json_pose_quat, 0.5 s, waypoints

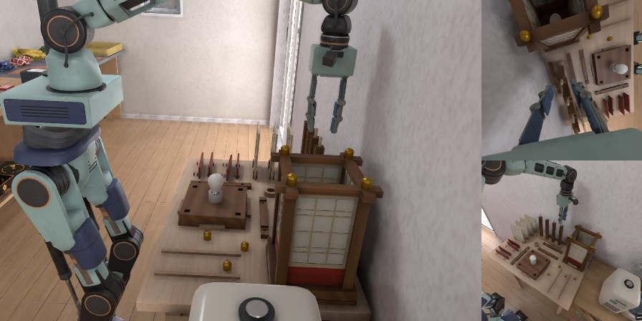R 673 -106 308, 0 0 -100, -100 2 0, 44. Base. Camera 473 -1001 601, 0 91 -41, 100 2 4
{"arm": {"position": [0.673, -0.106, 0.308], "rotation": [0.001, 0.702, -0.713, 0.000], "gripper": 0.044}, "base": [0.000, 0.000, 0.000]}

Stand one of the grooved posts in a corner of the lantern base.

{"arm": {"position": [0.673, -0.107, 0.157], "rotation": [0.000, 0.705, -0.709, 0.003]}}
